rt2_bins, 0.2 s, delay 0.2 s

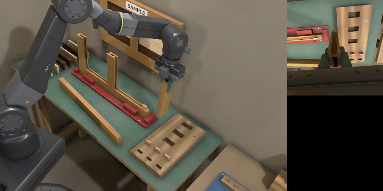R 455 -426 239, 0 0 -100, -31 -95 0, 22. Base. Camera -413 -644 973, 70 25 -66, 40 -91 8

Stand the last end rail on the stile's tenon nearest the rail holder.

0 131 141 130 128 128 187 255 128 128 128
